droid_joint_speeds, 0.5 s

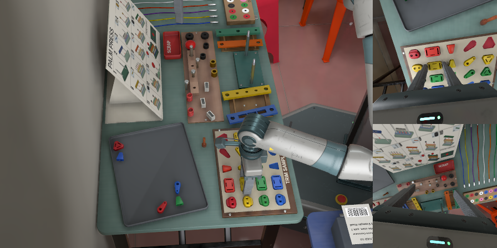R joints 90 4 -100 83 -89 80 -101, 596 85 977, 0 0 -100, 0 -100 0, 128. L joints -34 42 21 119 46 -91 28, 263 530 748, 0 0 -100, 38 -92 0, 50. Torso joints 784. Camera 170 1288 2029, 21 -57 -80, -95 -32 -2

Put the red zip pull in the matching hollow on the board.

[0.00, 0.00, 0.00, -0.01, 0.00, 0.00, 0.00, 0.00, 0.31, 0.05, 0.03, -0.22, 0.06, -0.18, 0.32, 0.80, 0.000]
